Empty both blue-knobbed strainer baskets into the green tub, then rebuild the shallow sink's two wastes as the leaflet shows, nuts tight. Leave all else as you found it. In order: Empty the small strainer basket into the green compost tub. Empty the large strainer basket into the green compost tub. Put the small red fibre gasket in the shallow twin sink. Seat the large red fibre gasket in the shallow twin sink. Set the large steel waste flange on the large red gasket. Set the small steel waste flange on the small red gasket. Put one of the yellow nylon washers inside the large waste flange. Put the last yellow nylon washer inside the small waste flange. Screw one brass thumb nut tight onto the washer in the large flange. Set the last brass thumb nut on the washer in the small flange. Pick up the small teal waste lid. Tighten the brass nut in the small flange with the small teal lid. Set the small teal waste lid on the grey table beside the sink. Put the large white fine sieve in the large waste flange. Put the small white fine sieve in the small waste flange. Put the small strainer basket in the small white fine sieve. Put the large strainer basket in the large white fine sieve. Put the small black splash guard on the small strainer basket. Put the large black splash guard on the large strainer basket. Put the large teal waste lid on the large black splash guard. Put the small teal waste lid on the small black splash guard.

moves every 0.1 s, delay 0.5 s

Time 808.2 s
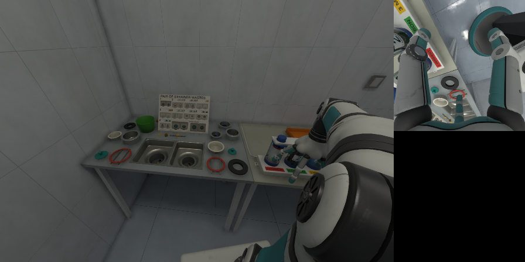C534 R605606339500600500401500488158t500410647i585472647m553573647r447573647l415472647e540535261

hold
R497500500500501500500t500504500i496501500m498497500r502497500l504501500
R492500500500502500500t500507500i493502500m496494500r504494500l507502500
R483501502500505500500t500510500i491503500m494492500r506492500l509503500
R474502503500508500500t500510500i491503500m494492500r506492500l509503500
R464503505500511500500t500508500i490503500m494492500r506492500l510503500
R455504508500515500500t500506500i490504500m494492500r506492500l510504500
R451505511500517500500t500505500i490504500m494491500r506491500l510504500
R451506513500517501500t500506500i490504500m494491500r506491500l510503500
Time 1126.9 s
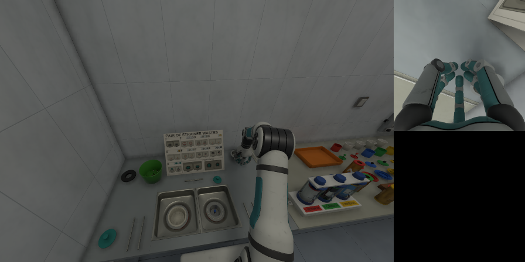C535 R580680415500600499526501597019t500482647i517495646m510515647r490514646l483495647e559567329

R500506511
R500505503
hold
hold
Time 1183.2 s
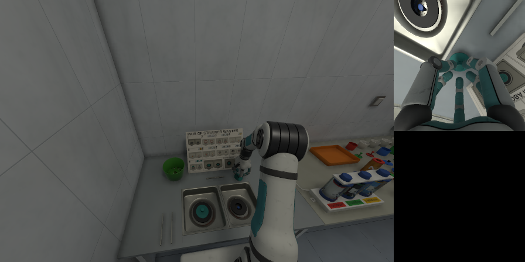C535 R573685392500600500524500597029t500477646i522493647m513518647r487519647l478493647e555555317

Rt500501500i498501500m498498500r501498500l503501500
Rt500505500i495502500m496495500r503496500l506502500
Rr503496500
Rt500505500i494502500m496495499r503495500l506502499
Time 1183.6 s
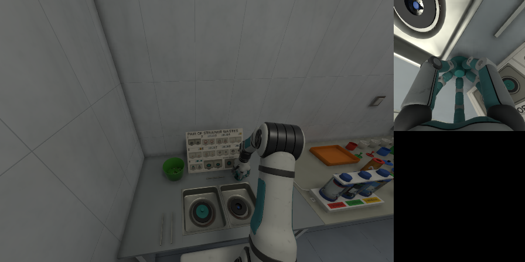C535 R573690392500600500524500597029t500477646i522493647m513518647r487519647l478493647e555557319

Rt500505500i494502500m496495499r503495500l506502499
Rt500505500i494502499m499499499r502497499l501501499
Rt500502499i496501498m497496498r502497498l505502498
Rt500504497i492502495m494492495r505493495l510504495
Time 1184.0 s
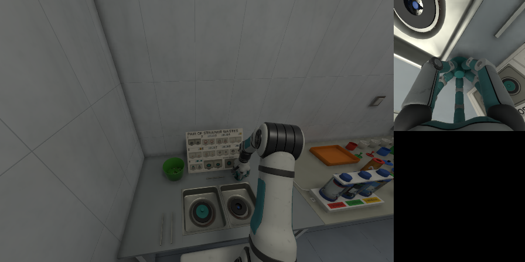C535 R573690392500600500524500597024t500480646i519494647m511516647r488517647l482494647e555557320

Rt500507495i488503492m491488492r508488492l514505492
Rt500508495i488504492m491488492l514505492
Ri488504493r508489493
R500497499
R500493499
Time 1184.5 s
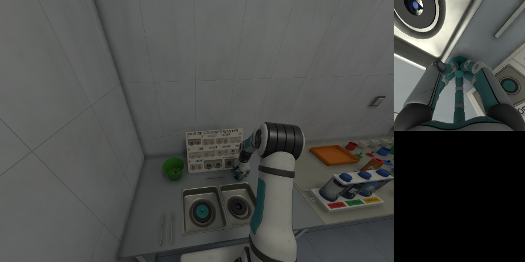C535 R573690392500600500524500597018t500484647i515495648m510514648r490514647l484494648e555557320

R500488499
R500486499
R500487500
R500491500
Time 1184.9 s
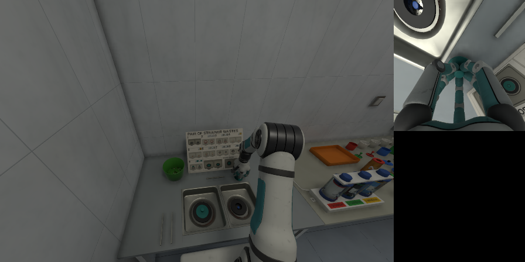C535 R573690392500600500524500597016t500484646i515495646m509513647r490513647l485494647e555557320

hold
R501498499
hold
hold
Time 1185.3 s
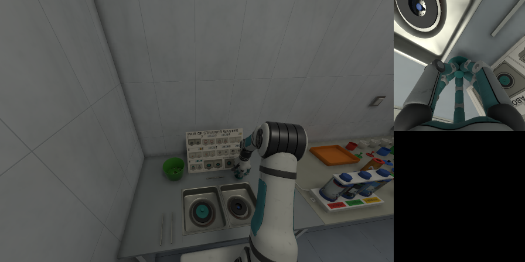C535 R572685392500600500524500597016t500484646i515495646m509513647r490513647l485494647e555555318

R499498496
R499496491
R497497482
R495501471
R494502461
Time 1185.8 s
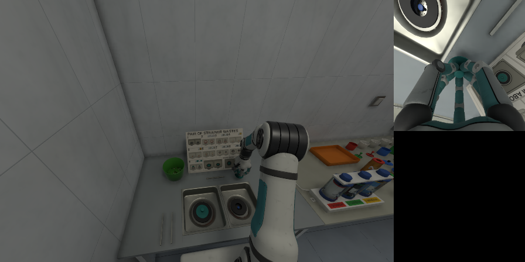C535 R573684392500600500524500597016t500484646i515495646m509513647r490513647l485494647e555554317

R493503454
R492503450
R491503450
R492505454
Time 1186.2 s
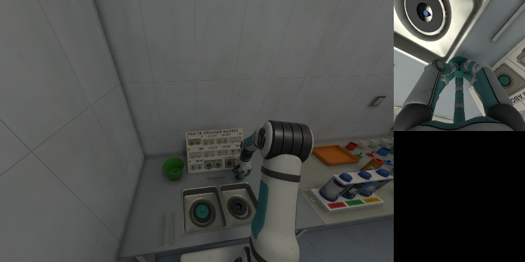C535 R571683386500600500524500597016t500484646i515495646m509513647r490513647l485494647e554552314

R494508460499500501500
R496518472
R498529485
R499533494
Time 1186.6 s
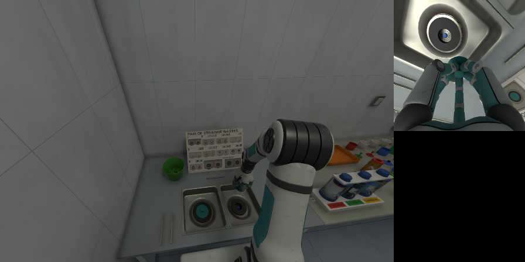C535 R568685366501600501524499597016t500484646i515495646m509513647r490513647l485494647e552545303

R500531498
R500525499
R500518500
R500512500
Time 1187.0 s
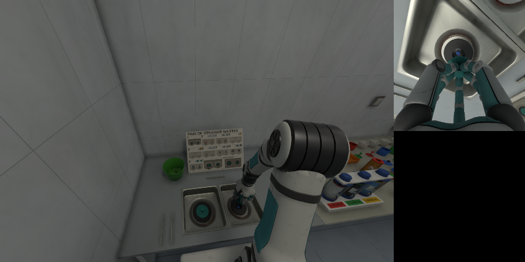C534 R565691352500600500524500597016t500484646i515495646m509513647r490513647l485494647e551542298

R501508499
Ri489504494r508490493l514506491
R500500499
hold
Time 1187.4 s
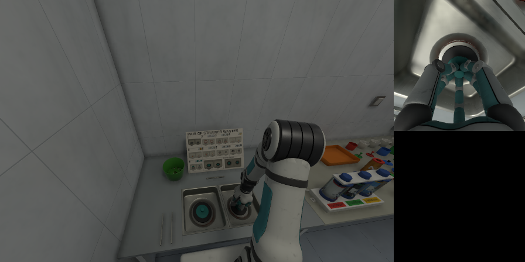C535 R565703351500600500524500597016t500484646i515495646m509513647r490513647l485494647e554548308

hold
hold
Rt500504498i494502497m495494496r504495497l507503496
Rt500499500i499500500m500499500r500499500l501500500
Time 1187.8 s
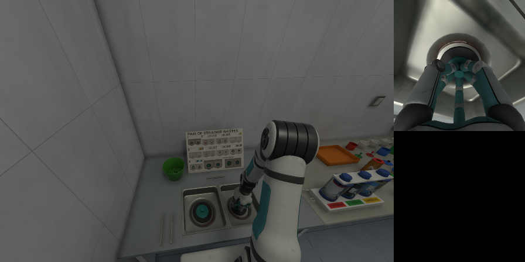C535 R565707351500600500524500597016t500484646i515495647m510513647r490513647l485494647e555551312

Ri501500500m500501500r500501500l499500500
Rm500501500r500501500
Rt500500499i501500499m500501499r500501499l499500499
Rt500499499m501501499r499501499
Rt500496500i503499500m502503500r498503500l497499500
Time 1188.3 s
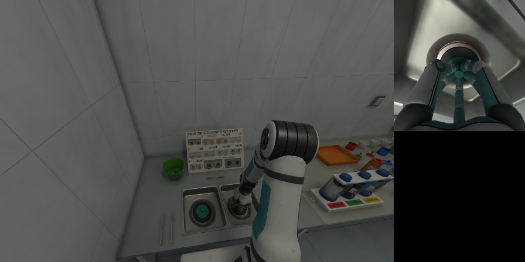C535 R565707351500600500524500597017t500484646i515495647m510513647r490514647l485494647e555551312

Rt500497500i503499500m502503500
Ri503499500l497499500
Rr499500500
Rt500500501l499500500
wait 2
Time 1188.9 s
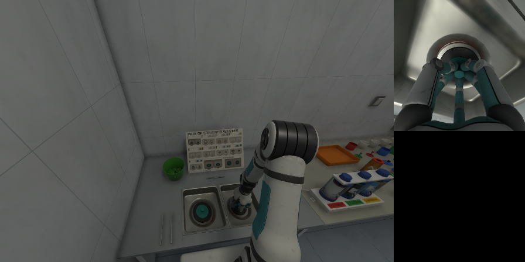C535 R565707351500600500524500597021t500482646i517495646m511515647r489515646l482494647e555551312

R501498499t500499500
hold
R500499499
hold
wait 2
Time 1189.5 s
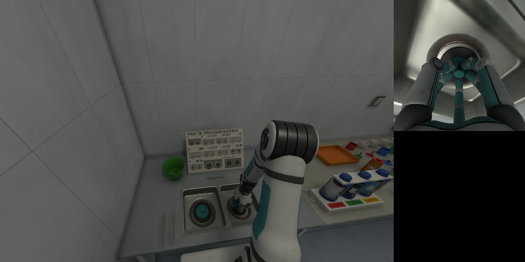C535 R565707351500600500524500597027t500479647i520494646m513518647r487517647l479493647e555551312

R501494499
R500487499
R500477498
R499467497t500499500i502499500m501501500r499502500l498500500
R495458494t500495500i505498500m503504500r497505500l495499500
R490453489t500492500i508497500m505507500r495507500l492498500
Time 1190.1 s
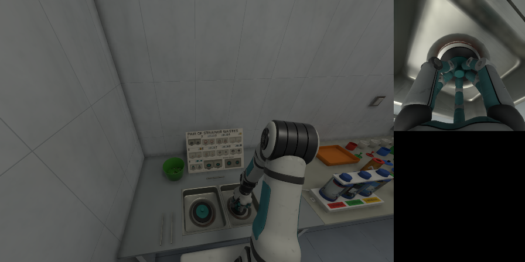C535 R565707351500600500524500597028t500478647i520494646m513518647r487517647l479493647e555551312

R486452484t500490500i510497500m506509500r494509500l490497500
R484455481t500489500i511496500m507509500r493509500l489496500
R484461482t500489500i512496500m507510500r493510500l489496500
R487468485t500490500i510497500m506509500r494509500l490497500
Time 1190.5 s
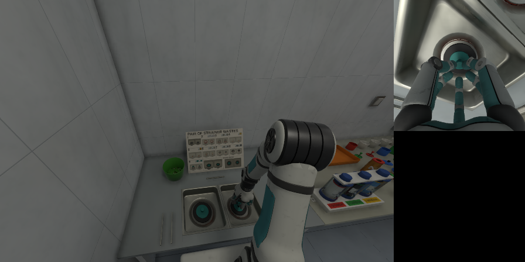C535 R565697350500600500524500597028t500478647i521493646m513518647r487517647l479493647e553545303

R492478490r496506500
R496487494
R498495498m501501500
hold
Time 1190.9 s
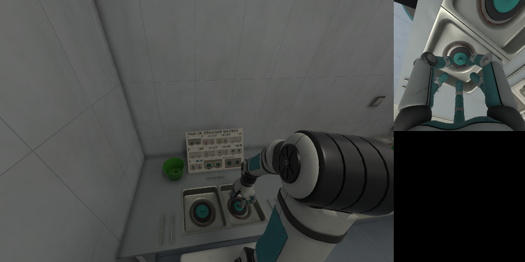C534 R558675344500600501524499597053t500465647i532489646m520527647r480528647l467489647e546536280

R501500500
hold
hold
hold
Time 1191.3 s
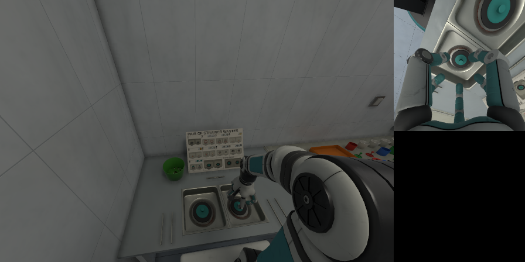C534 R555666340500600500524500597070t500457647i540487646m525535647r475535647l460487647e543535266

hold
hold
R501500501
hold
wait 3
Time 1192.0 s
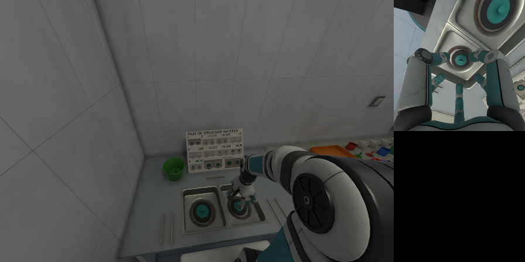C534 R555666340500600500524500597070t500457647i540487646m525535647r475535647l459487647e543535266

hold
hold
hold
hold
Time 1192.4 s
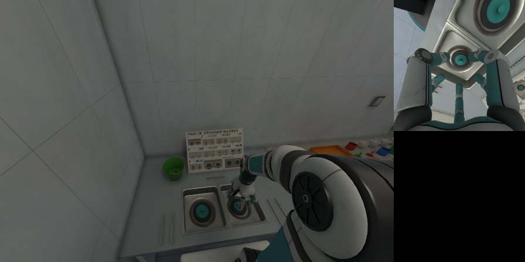C534 R555666340500600500524500597070t500457647i540487646m525535647r475535647l459487647e543535266

hold
hold
hold
hold
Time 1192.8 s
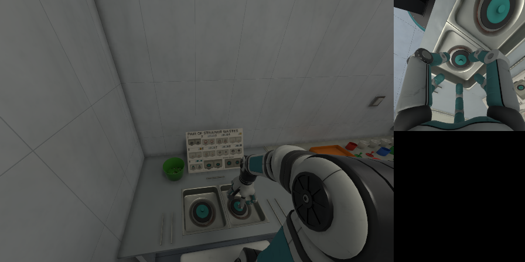C534 R555666340500600500524500597070t500457647i540487646m525535647r475535647l459487647e543535266

hold
hold
hold
hold
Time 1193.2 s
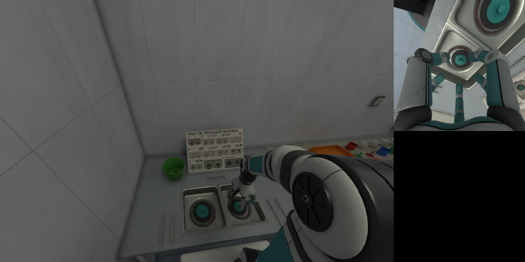C534 R555666340500600500524500597070t500457647i540487646m525535647r475535647l459487647e543535266

done
